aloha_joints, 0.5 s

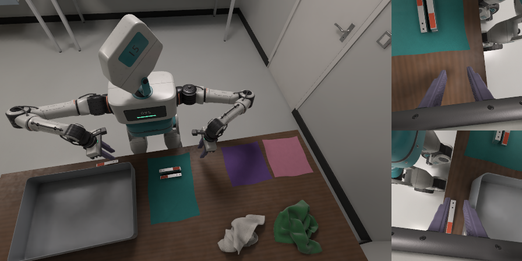R joints 134 77 -111 141 120 -82 -29, 268 -211 920, 1 27 -96, 100 5 2, 32. L joints 96 77 -79 130 108 -94 -34, 323 265 898, 0 -17 -98, -100 0 0, 49. Torso joints 247. Base. Camera 748 82 1888, -49 16 -86, 20 98 6
[1.679, 1.338, -1.377, 2.275, 1.887, -1.636, -0.598, 0.38, 2.343, 1.343, -1.944, 2.463, 2.089, -1.432, -0.511, 0.25, 0.247, 0.000, 0.000, 0.000]

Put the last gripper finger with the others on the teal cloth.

[1.679, 1.337, -1.377, 2.275, 1.886, -1.637, -0.597, 0.38, 2.252, 1.573, -1.996, 2.464, 1.931, -1.519, -0.703, 0.25, 0.247, 0.000, 0.000, 0.000]
